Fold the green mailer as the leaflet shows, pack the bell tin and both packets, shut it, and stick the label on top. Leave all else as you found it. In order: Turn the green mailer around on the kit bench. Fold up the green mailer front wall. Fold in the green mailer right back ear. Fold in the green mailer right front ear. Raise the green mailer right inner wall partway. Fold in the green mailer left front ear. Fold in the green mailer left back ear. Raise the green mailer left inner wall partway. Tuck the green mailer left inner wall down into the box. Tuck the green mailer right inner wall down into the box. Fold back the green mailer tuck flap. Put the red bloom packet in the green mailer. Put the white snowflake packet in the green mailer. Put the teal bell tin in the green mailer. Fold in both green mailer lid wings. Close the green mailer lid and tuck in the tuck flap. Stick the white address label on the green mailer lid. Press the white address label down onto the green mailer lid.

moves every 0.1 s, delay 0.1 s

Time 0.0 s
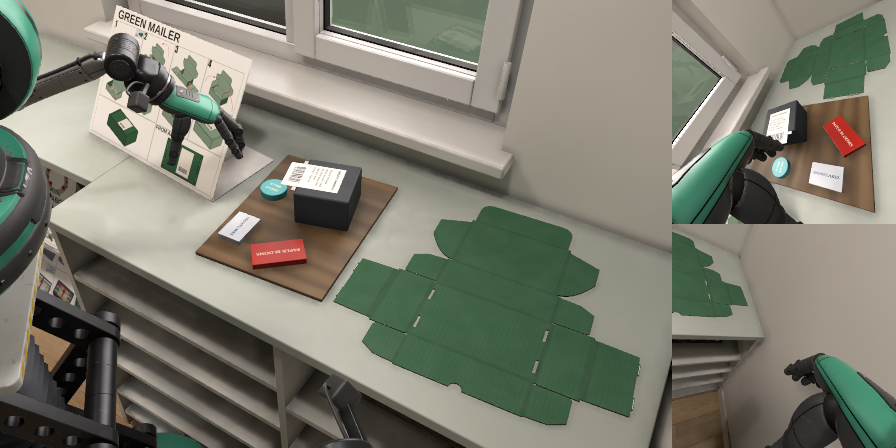C541 R529654312500600500597499524096t515488623i521606624m504606625r487607622l472604602e434648297 L445663484501600501403501476096t515512623i521394624m504394625r487393622l472396602e340637467

hold
R500500501
R503500506501499500500
R506501514502497500500
R510502523503495500500
R513502533504493500500e513497505
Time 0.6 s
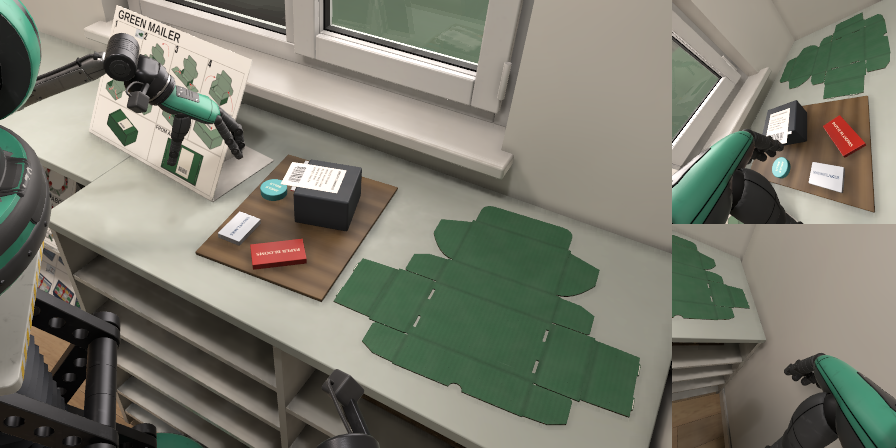C541 R531654316500600502596499527096t515488623i521606624m504606625r487607622l472604602e437648299 L445663484501600501403501476096t515512623i521394624m504394625r487393622l472396602e340637467

R516501543504491500500e517495506
R517501551505489500500e520494509
R517501558505488500500e523492512
R516501564505487500500e525491513
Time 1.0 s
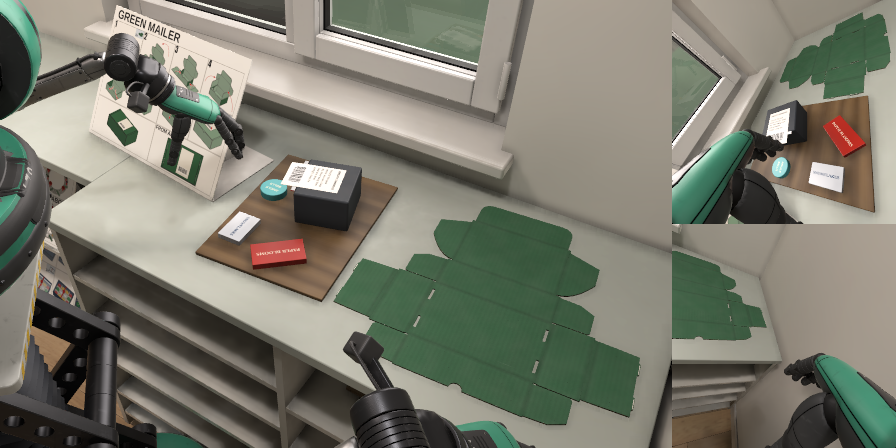C541 R537655332499600508592498538096t515488623i521606624m504606625r487607622l472604602e443646301 L445663484501600501403501476096t515512623i521394624m504394625r487393622l472396602e340637467

R514500568505487500500e527488514
R511501570504486500500e528486515
R509501569502486500500e528482516
R507502566501487500500e528479516
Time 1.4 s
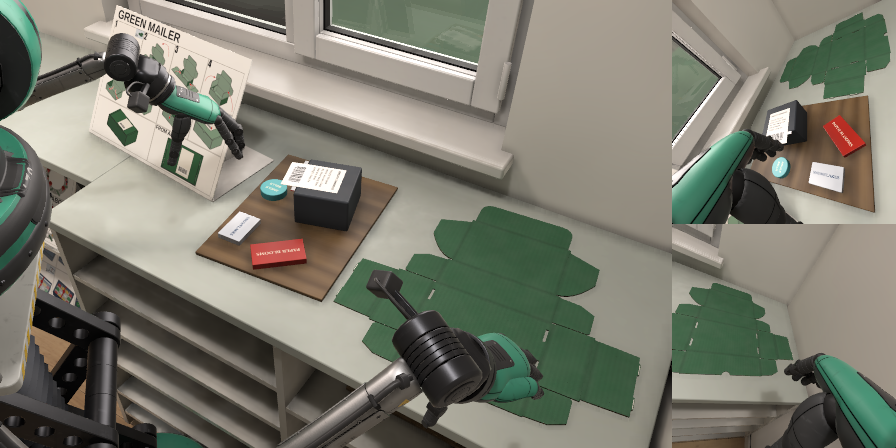C541 R542655361496599513583496556096t515488623i521606624m504606625r487607622l472604602e455641307 L445663484501600501403501476096t515512623i521394624m504394625r487393622l472396602e340637467

R505503561499489500500e528476515
R505505553497490500500e527475515
R506507544496492499500e525473515
R509507533494494498500e523470513
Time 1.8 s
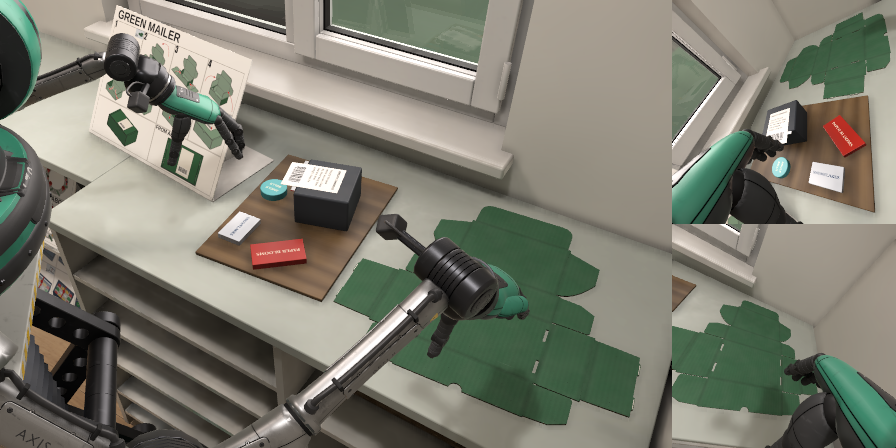C541 R545658388493599508571500570096t515488623i521606624m504606625r487607622l472604602e470628316 L445663484500600501403501476096t515512623i521394624m504394625r487393622l472396602e340637467

R513506522493496497500e521468512
R518505511492498496500e518469511
R522503502492501495500e516469510
R526500493491503494500e513469508
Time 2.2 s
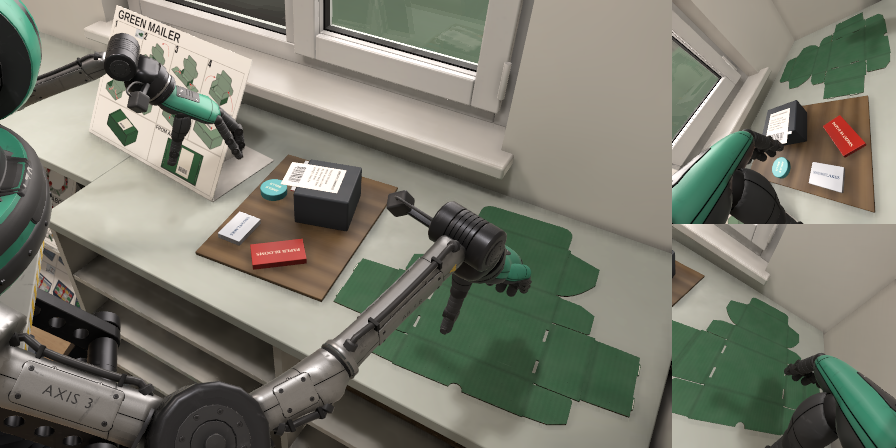C541 R551660396497600496568505574096t515488623i521606624m504606625r487607622l472604602e478614322 L445663484501600501403501476096t515512623i521394624m504394625r487393622l472396602e340637467

R529495486491504493500e511470507
R530490481492504493500e509471506
R530487477493504492500e507474503
R529484476494505492500e505477502
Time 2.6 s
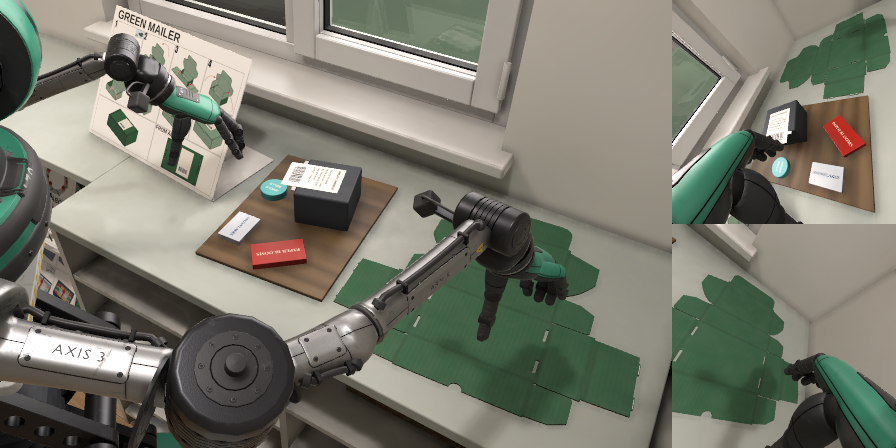C541 R562659390504599484572508569096t515488623i521606624m504606625r487607622l472604602e481605324 L445663484500600500403501476096t515512623i521394624m504394625r487393622l472396602e340637467

R526484477495505493500e504480503
R522484480495504494500e502483503
R517486483496504495500e501487501
R512489488498503496500e501491500
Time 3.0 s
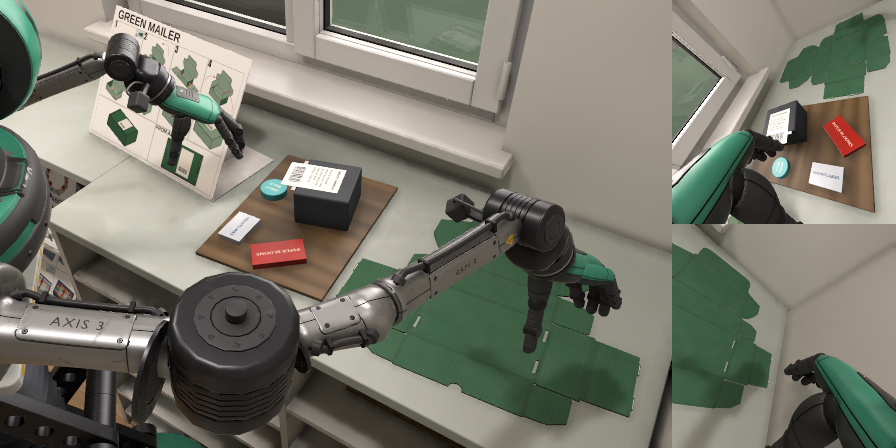C541 R574652380513596476577506564096t515488623i521606624m504606625r487607622l472604602e483596325 L445663484501600501403501476096t515512623i521394624m504394625r487393622l472396602e340637467

R507493493
R503497497499500499500
hold
hold
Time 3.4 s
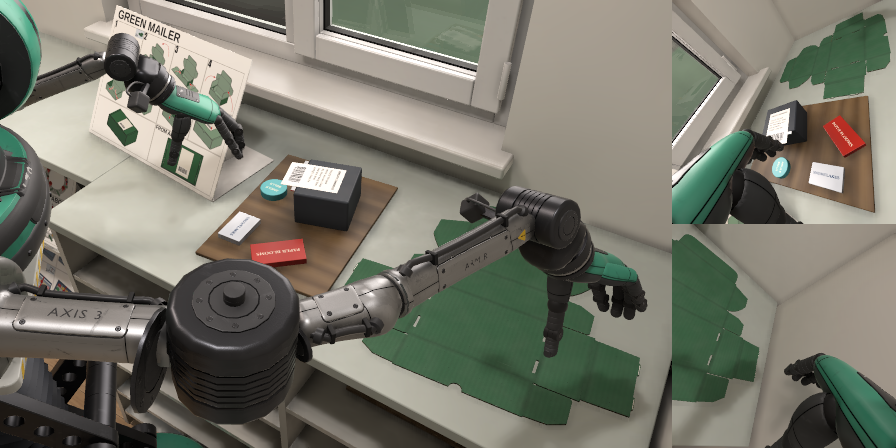C541 R578649377516595473579504562096t515488623i521606624m504606625r487607622l472604602e483593326 L445663484501600501403501476096t515512623i521394624m504394625r487393622l472396602e340637467

hold
hold
L503500498499500500500
L507501495498500499500
L512502492496499498500e510509500
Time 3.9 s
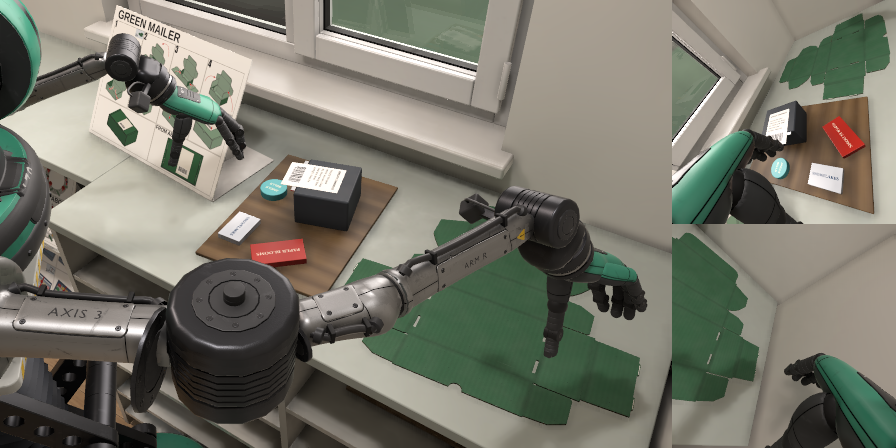C541 R578649377516595473579504562096t515488623i521606624m504606625r487607622l472604602e483593326 L446663483501600499403501476096t515512623i521394624m504394625r487393622l472396602e341637467

L517503488494499497500e515513499
L523504484493500497500e520514500
L528503480492500497500e524515502
L532502475491500497500e529515502
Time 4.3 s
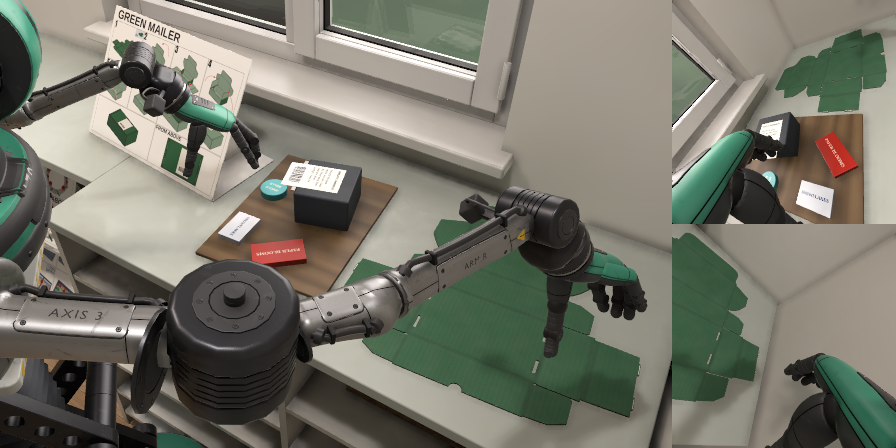C541 R578649377516595473579504562096t515488623i521606624m504606625r487607622l472604602e483593326 L456665476505599489403502475096t515512623i521394624m504394625r487393622l472396602e349643468

L536501470491501497500e533516502
L540498466491502496500
L542496462491503496500
L543494458492504497500e545511504
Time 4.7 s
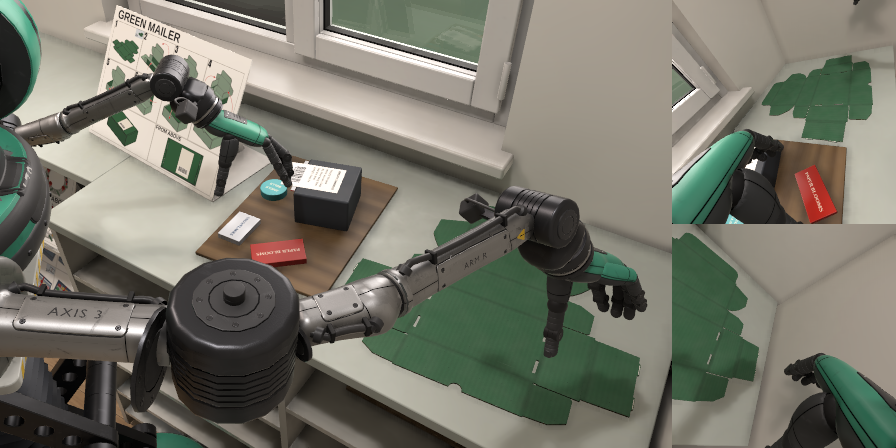C541 R578649377516595473579504562096t515488623i521606624m504606625r487607622l472604602e483593326 L470665464508597477403503477096t515512623i521394624m504394625r487393622l472396602e361648469

L543491454493505498500e548508505
L542488453495506498500e550504504
L540486452497506498500e550499504
L537486452499506499500e550495504
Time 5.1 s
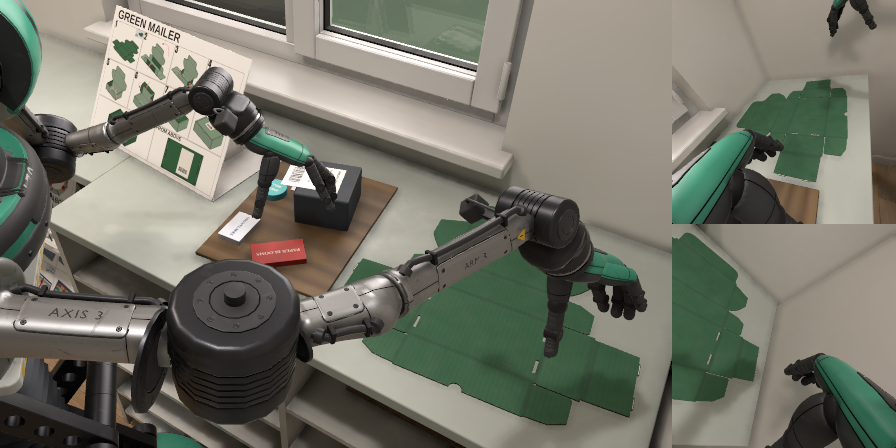C541 R578649377516595473579504562096t515488623i521606624m504606625r487607622l472604602e483594326 L488661444508595468401504485096t515512623i521394624m504394625r487393622l472396602e381651470

L533486454501505499500e550491504
L529486457503505499500e548487504
L526487461505504498500e545483504
L524488466507503498500e542480504
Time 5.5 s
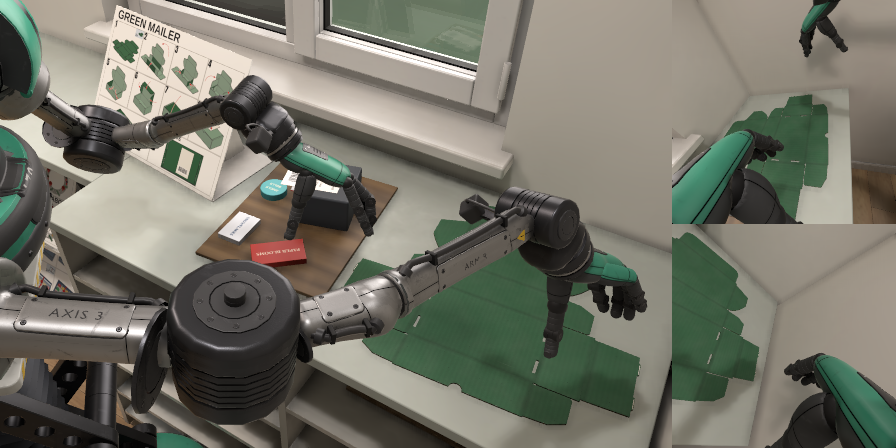C541 R578649377516595473579504562096t515488623i521606624m504606625r487607622l472604602e483593326 L503654423506596472400505493096t515512623i521394624m504394625r487393622l472396602e408646473

L521490472508502498500e539478503
L518491478509501498500e535477503
L517493484509500497500e530477503
L515494489509500497500e526477503
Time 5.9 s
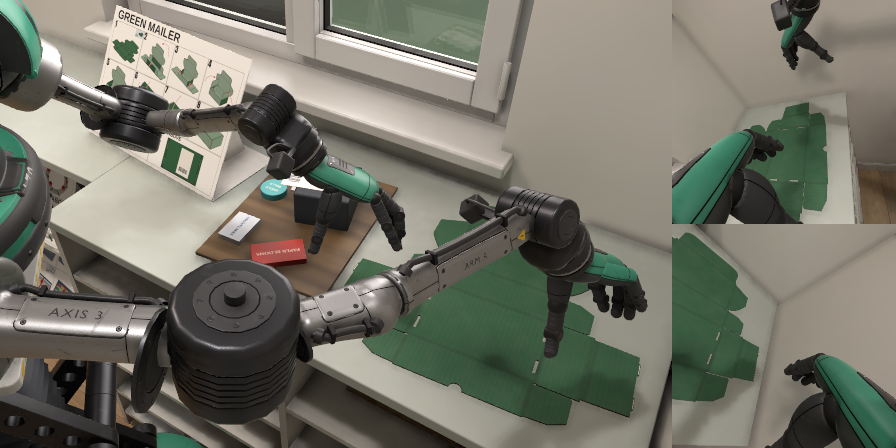C541 R578649377516595473579504562096t515488623i521606624m504606625r487607622l472604602e483593326 L511651414508598483400507496096t515512623i521394624m504394625r487393622l472396602e420638473

L513494493509499497500e522478502
L512495497508499497500e518481502
L510496499506499498500e514484501
L508497500505499498500e511487501
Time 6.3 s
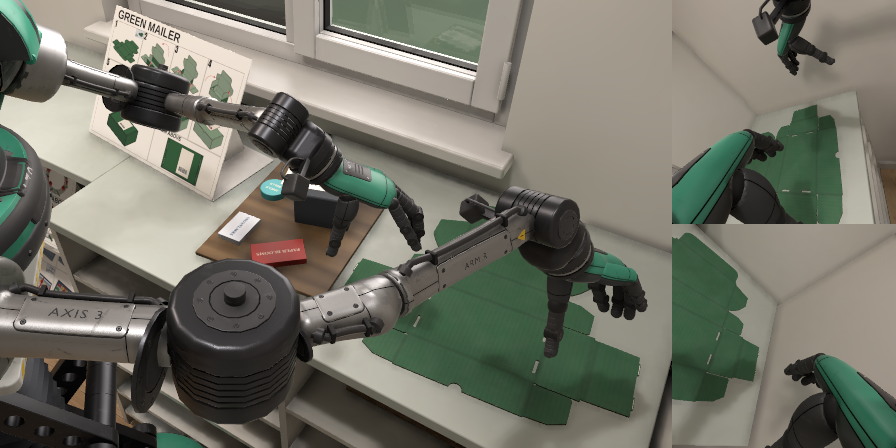C541 R578649377516595473579504562096t515488623i521606624m504606625r487607622l472604602e483593326 L517649412512599496401512496096t515512623i521394624m504394625r487393622l472396602e430629474

L505496500504499498500e507490501
L502498501e504495500
L501499500
L500500500500500500500
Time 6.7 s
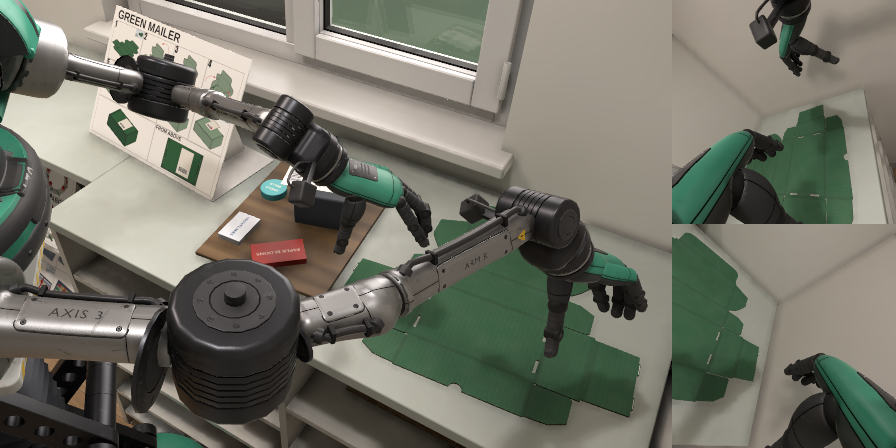C541 R578649377516595473579504562096t515488623i521606624m504606625r487607622l472604602e483593326 L519648413514599500401514495096t515512623i521394624m504394625r487393622l472396602e433625475

hold
hold
B502498504
B509492517
B518485533
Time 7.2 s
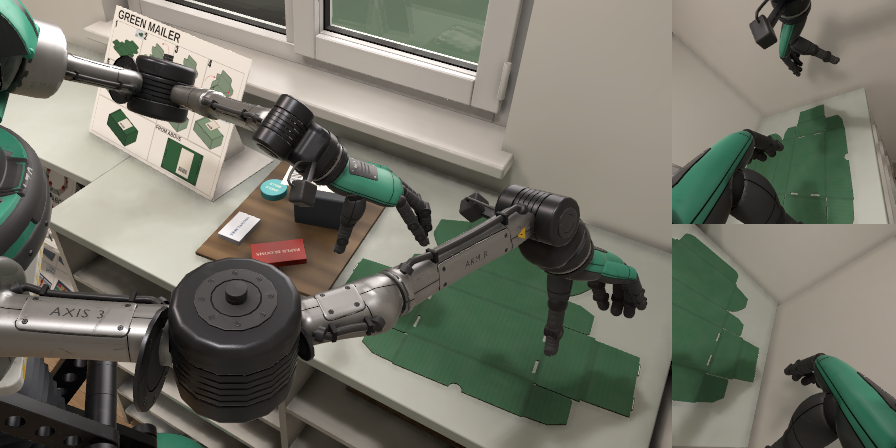C541 R579648380517595473577504563096t515488623i521606624m504606625r487607622l472604602e486593327 L519648415514599501401514493096t515512623i521394624m504394625r487393622l472396602e433625474

B525480544
B527478548
B525479544
B518485533
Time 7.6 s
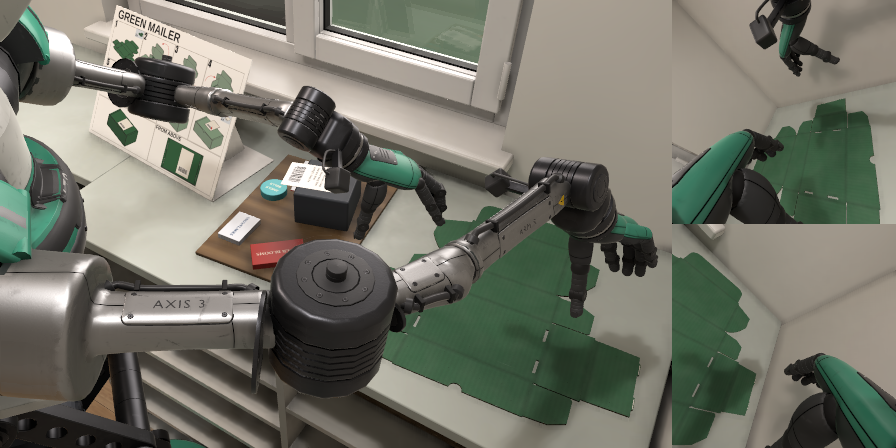C541 R592650398519595476568505573096t515488623i521606624m504606625r487607622l472604602e505594334 L528649425513599503403513480096t515512623i521394624m504394625r487393622l472396602e433625473

B509493517
hold
hold
hold
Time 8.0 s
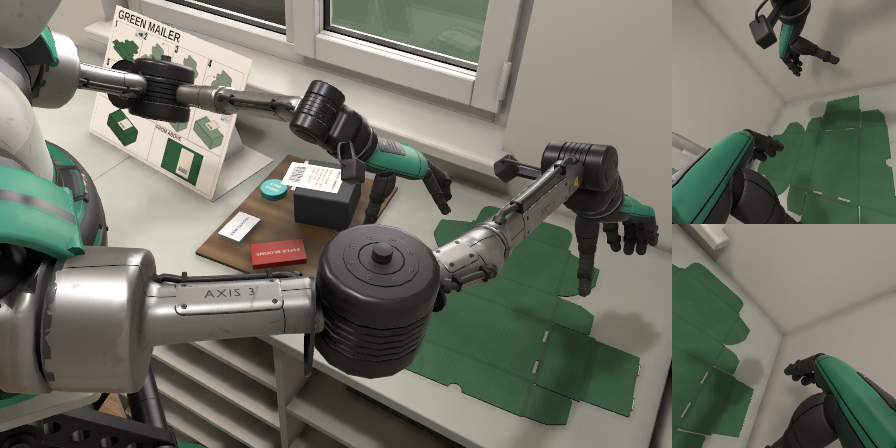C541 R593649404520595476566505575096t515488623i521606624m504606625r487607622l472604602e509593336 L528648428514599503404514477096t515512623i521394624m504394625r487393622l472396602e433625473

hold
hold
hold
hold
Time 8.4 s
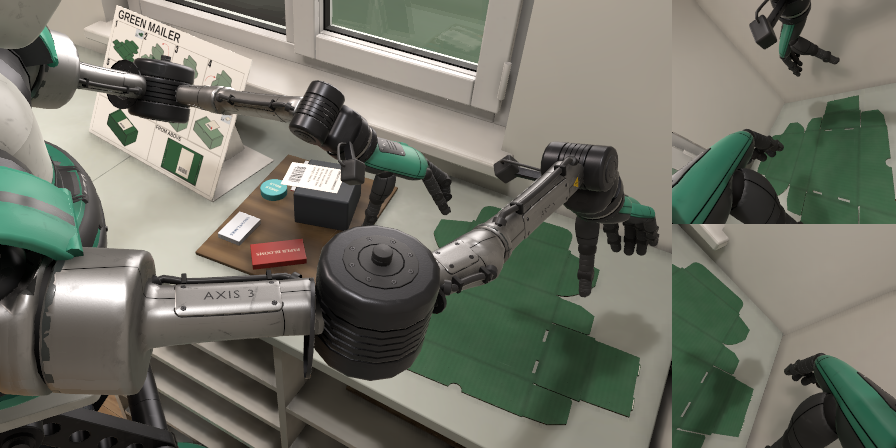C541 R593649403520595476566505575096t515488623i521606624m504606625r487607622l472604602e509593336 L529649428513599503404514477096t515512623i521394624m504394625r487393622l472396602e433625473

hold
hold
hold
R501502500 L501502500
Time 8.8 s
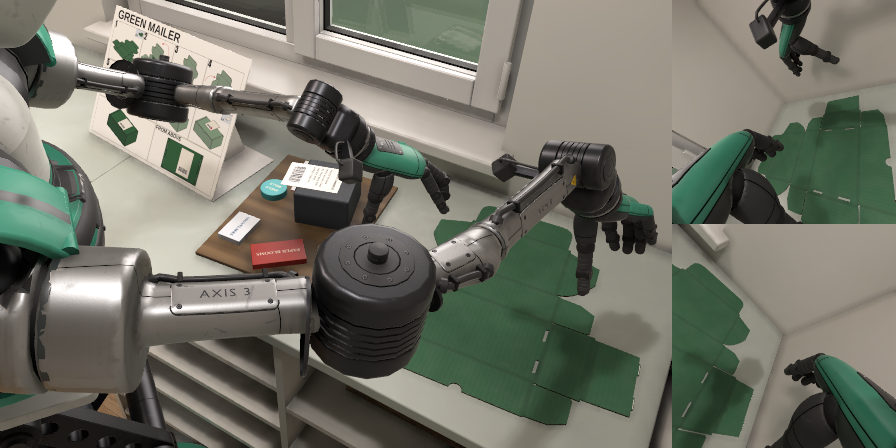C541 R593649403521595476566504575096t515488623i521606624m504606625r487607622l472604602e509593336 L528648428514599503404514477096t515512623i521394624m504394625r487393622l472396602e433625473

R500507500e500515499 L500507500e499515495
R499514500e501528498 L499514500e499529491
R500523499e502536498 L499521500e499537490
R501526500e502537499 L501525500500500500500e499537491
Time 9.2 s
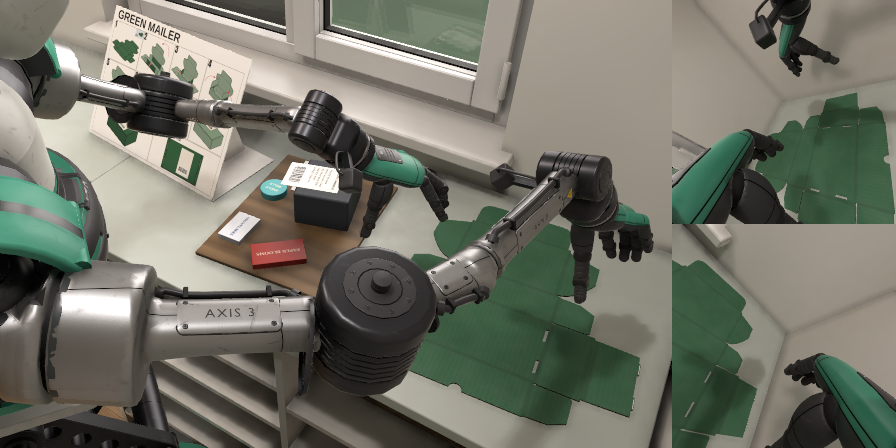C541 R592654403520595476566504575096t515488623i521606624m504606625r487607622l472604602e509599336 L528653428513599503404514477096t515512623i521394624m504394625r487393622l472396602e432631471

R501526500e502536499 L501526500e500535492
R500522499e503532498 L500522500e501532494
R500519499500500500500e503529498 L499519500500500500500e502530495
R500519499e503529498 L500519500e502529495
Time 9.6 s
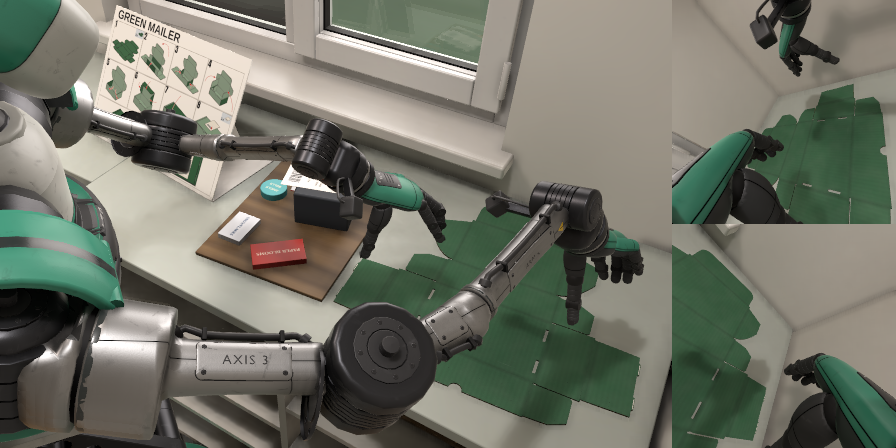C541 R593665403520595476566505575096t515488623i521606624m504606625r487607622l472604602e510615335 L528663428513599503404513477096t515512623i521394624m504394625r487393622l472396602e432646468

R500520500e503529499 L500520500e502529495
R500520500e503529498 L500519500e502528496
R500518500e504528498 L500518499e503528496
R499518500e504529498 L500518499e503529495
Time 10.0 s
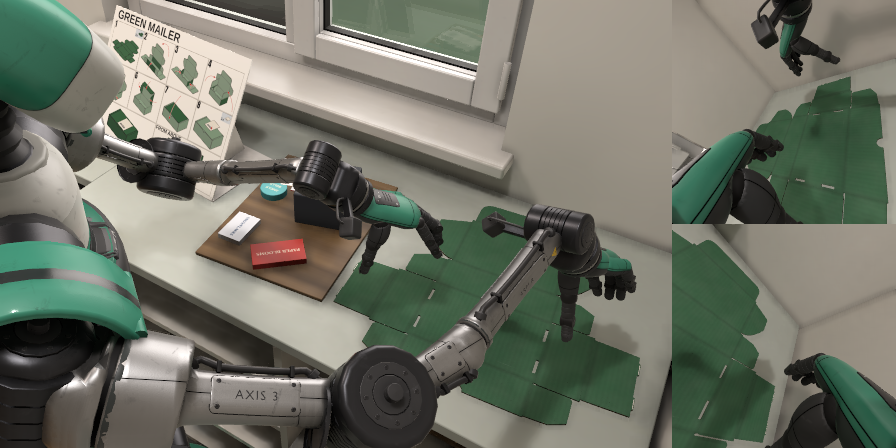C541 R593674403520595476566505575096t515488623i521606624m504606625r487607622l472604602e512630333 L528673428513599503404513477096t515512623i521394624m504394625r487393622l472396602e433661466

R499518500e504530499 L500519500e502530494
R500518500e503532500 L499518500e502531493
R500513500e504531500 L499514500e504530492
R499507500e503526501 L500508500e505525492
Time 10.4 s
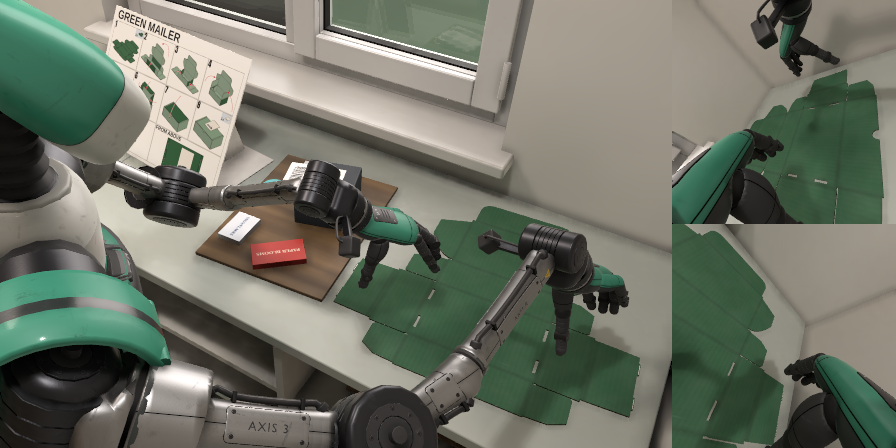C541 R593682403520595477566504575096t515488623i521606624m504606625r487607622l472604602e513644333 L528681428513599503404513477096t515512623i521394624m504394625r487393622l472396602e434674463

R500500499e501514502 L500501500e503514492
hold
L499499499
L499501499
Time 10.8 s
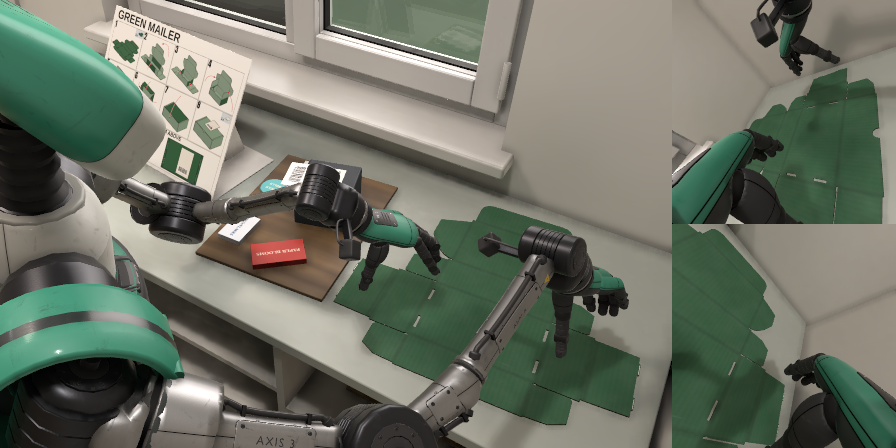C541 R593681403520595477566504575096t515488623i521606624m504606625r487607622l472604602e513647333 L528681428513599503404514477096t515512623i521394624m504394625r487393622l472396602e435678461

hold
R500503500e498506502 L500503500e498505496
R500509500e496520507 L500508500e497517484
R499514500e495531511 L500513500e497528475
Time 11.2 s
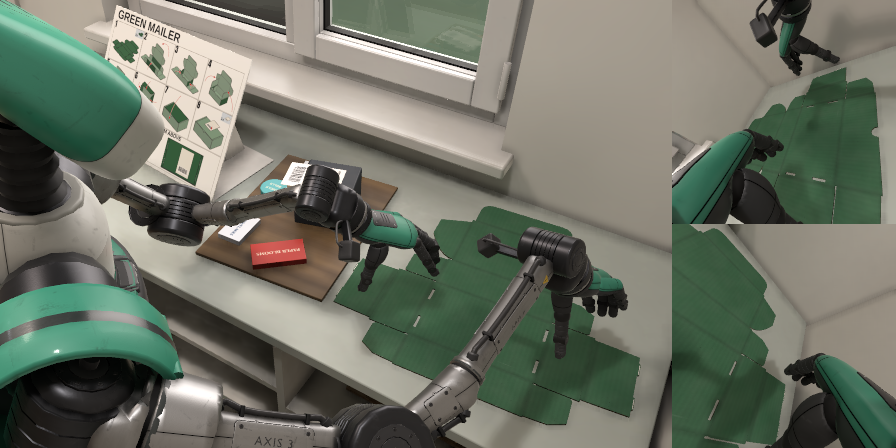C541 R593683403520595477566504575096t515488623i521606624m504606625r487607622l472604602e512650334 L528682428513599503404513477096t515512623i521394624m504394625r487393622l472396602e434681458

R500513500e495532512 L500512500e498529473
R500504500e495521511 Le499518476
R500498500e497508507 L500499499501500499500
L499498499
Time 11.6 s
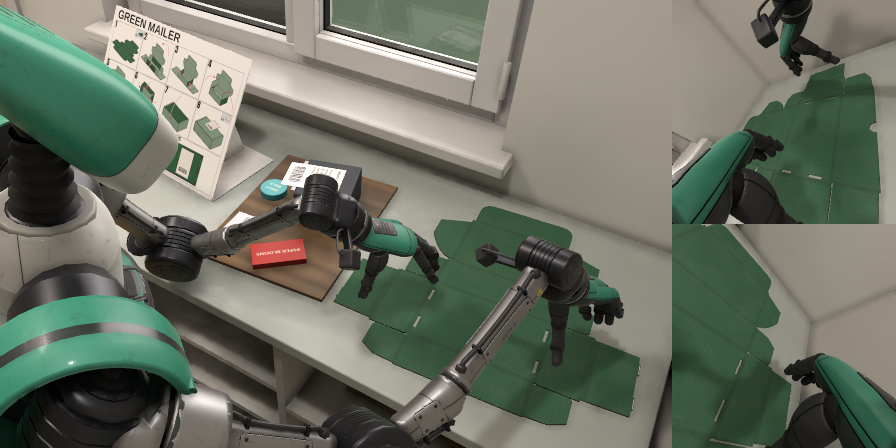C541 R593686403520595477566504575096t515488623i521606624m504606625r487607622l472604602e511660338 L529685428513599502404513477096t515512623i521394624m504394625r487393622l472396602e434689450

hold
hold
hold
Le502493517
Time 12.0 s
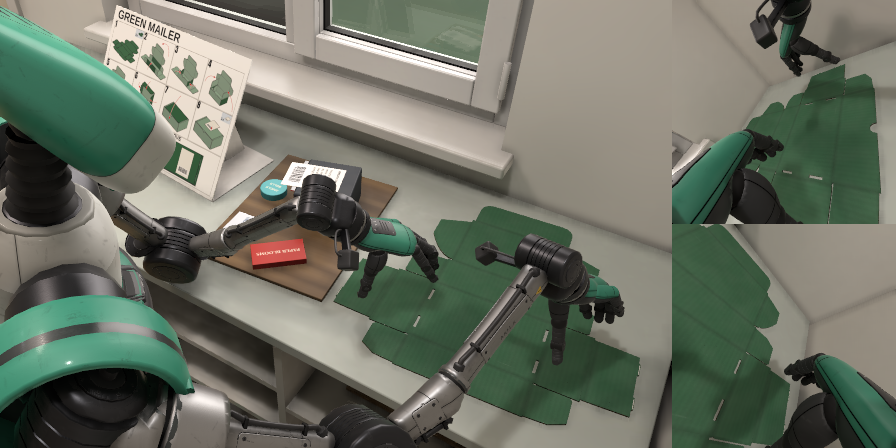C541 R593686403520595477566504575096t515488623i521606624m504606625r487607622l472604602e510660338 L528685428514599503404514477096t515512623i521394624m504394625r487393622l472396602e434689449

Le505483536
Le507476544
Le507473542
Le507470539
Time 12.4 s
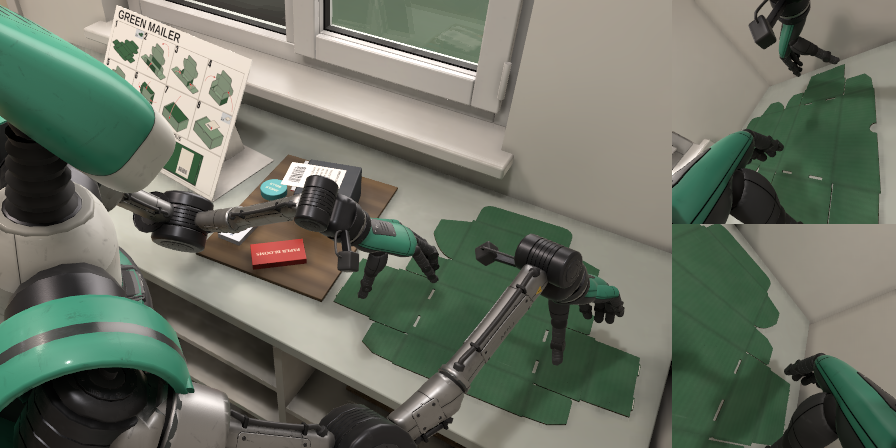C541 R593686403520595476566504575096t515488623i521606624m504606625r487607622l472604602e510660338 L528685428514599504404514477096t515512623i521394624m504394625r487393622l472396602e436680465

Le507468536
Le508466532
Le508464528
Le507462525
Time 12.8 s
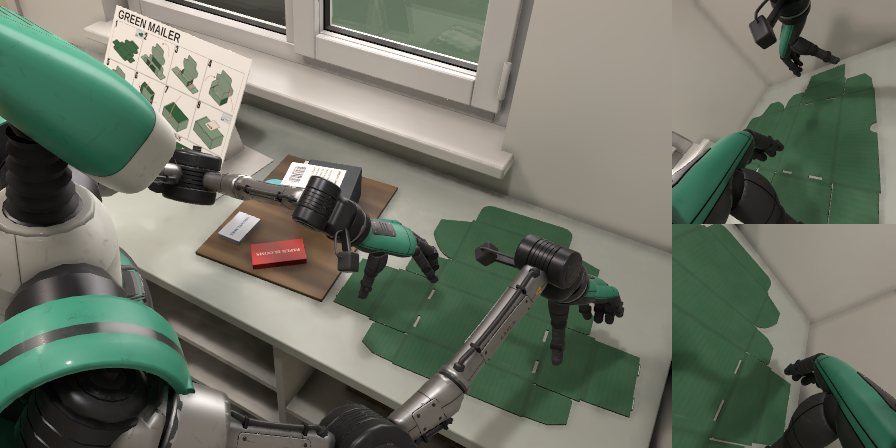C541 R593686403520595476566505575096t515488623i521606624m504606625r487607622l472604602e510660338 L528685428514599504404514477096t515512623i521394624m504394625r487393622l472396602e439669476

Le507461521
Le506463517
L500499501
hold
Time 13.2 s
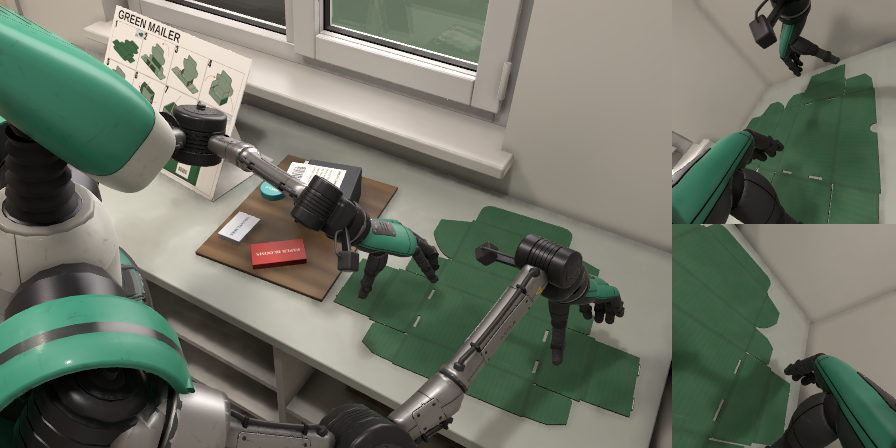C541 R593686403520595477566504575096t515488623i521606624m504606625r487607622l472604602e510659338 L528685428514599504404514477096t515512623i521394624m504394625r487393622l472396602e442653485

L499500500e500498501
Le501497501
hold
hold
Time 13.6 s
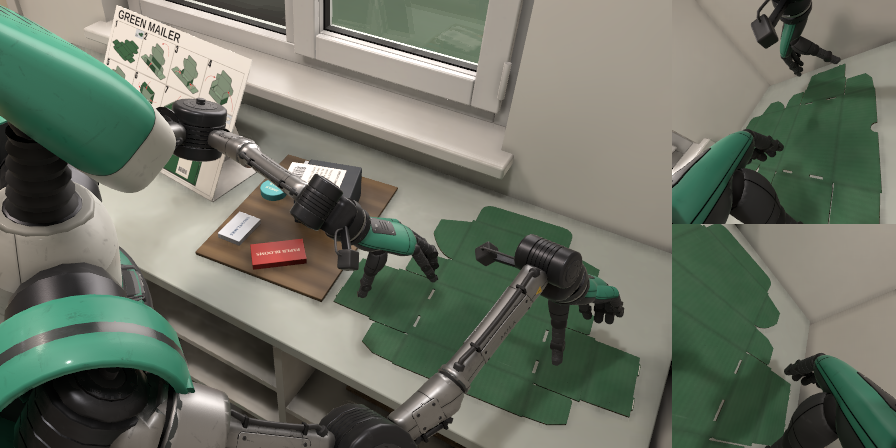C541 R593686403520595476566505575096t515488623i521606624m504606625r487607622l472604602e510660338 L528685428514599503404514477096t515512623i521394624m504394625r487393622l472396602e442651486

Re505492491
Re509484484
R500499499e510481483
Re509481486
